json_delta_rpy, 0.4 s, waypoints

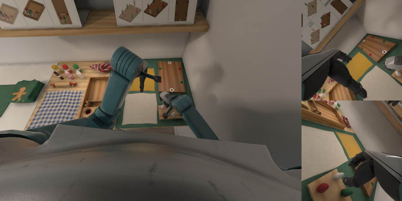R 390 -54 112, 8 -4 -100, 84 54 4, 39, tips 15 20 124, 24 75 125, 6 75 125. L 403 73 316, 0 0 -100, -100 0 0, 96, tips 15 12 123, 21 -106 124, 4 -106 125. Base. Camera 95 7 709, 45 4 -89, 10 -100 0

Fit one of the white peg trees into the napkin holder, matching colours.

{"right": {"position": {"x": 0.0, "y": 0.6, "z": -5.6}, "rotation": {"roll": 0.2, "pitch": -0.1, "yaw": -0.1}, "grip": 0.46, "thumb": {"thumb_x": -0.4, "thumb_y": -3.4, "thumb_z": 0.4}, "index": {"index_x": 0.4, "index_y": 2.0, "index_z": 0.2}, "middle": {"middle_x": 0.0, "middle_y": 1.8, "middle_z": 0.5}}, "left": {"position": {"x": 0.0, "y": -0.2, "z": -0.4}}}
